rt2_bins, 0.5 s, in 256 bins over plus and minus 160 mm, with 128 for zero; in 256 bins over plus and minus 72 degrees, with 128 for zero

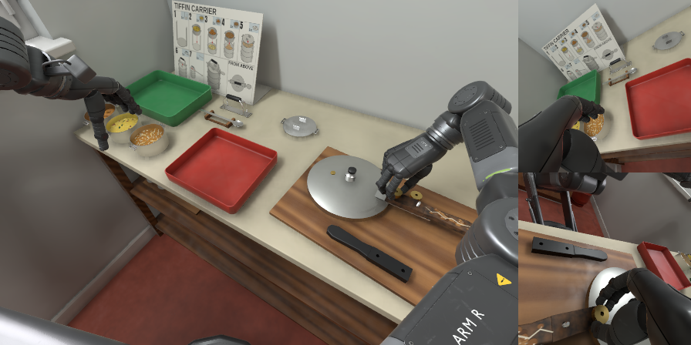R 540 -403 872, 0 0 -100, -46 89 0, 20, tips 15 29 124, 24 64 125, 6 64 125, -10 41 61, -22 40 56. L 467 192 1051, 0 0 -100, -100 0 0, 96, tips 15 12 123, 21 -106 124, 4 -106 125, -13 -107 122, -28 -104 102. Base. Camera 118 -206 1368, 64 20 -75, 23 -97 -7

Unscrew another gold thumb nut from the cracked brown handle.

0 128 128 130 128 128 99 182 128 121 128 128 133 128 128 132 128 128 128 128 128 128 128 128 128 128 128 128 128 0 128 128 128 128 128 128 128 128 128 128 128 128 128 128 128 128 128 128
